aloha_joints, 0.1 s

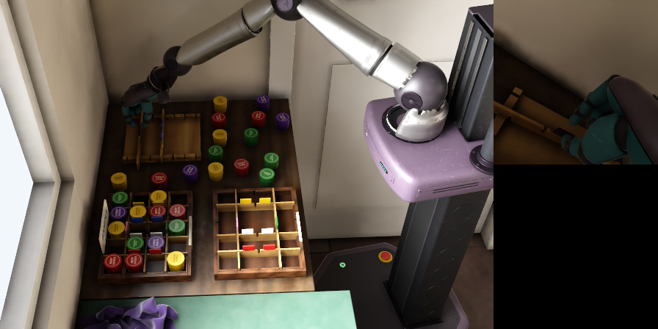R joints 44 70 20 60 -1 15 -28, 683 -346 67, 5 0 -100, 97 -24 5, 5, tips 15 32 125, 15 62 126, 6 43 74, -10 40 66, -21 39 59. Torso joints 764. Base. Camera 687 1018 1287, -15 -68 -72, -98 22 0
[0.761, 1.220, 0.345, 1.054, -0.011, 0.260, -0.495, 0.05, 0.015, 0.032, 0.125, 0.015, 0.062, 0.126, 0.006, 0.043, 0.074, -0.010, 0.040, 0.066, -0.021, 0.039, 0.059, 0.764, 0.000, 0.000, 0.000]

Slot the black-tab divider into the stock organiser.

[0.759, 1.229, 0.344, 1.047, -0.011, 0.259, -0.495, 0.05, 0.015, 0.032, 0.125, 0.015, 0.062, 0.126, 0.006, 0.043, 0.074, -0.010, 0.040, 0.066, -0.021, 0.039, 0.059, 0.764, 0.000, 0.000, 0.000]
